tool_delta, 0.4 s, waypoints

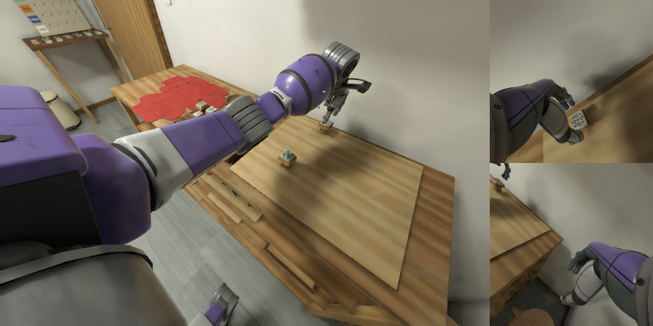R 571 279 15, 0 100 0, 52 0 86, 46, tips 15 16 124, 23 77 125, 6 77 125, -10 40 66. L 307 343 511, 0 100 0, -67 0 -74, 54, tips 15 -13 124, 24 -81 126, 6 -81 125, -10 -40 66. Base. Head 41 50. Camera 1230, 0 77 64, 100 0 0

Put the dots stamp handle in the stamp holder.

R500500500500500500501t500500500i500499500m500499500r500500500 L500501531500500501499t500500500i500500500r500500500 B500500500
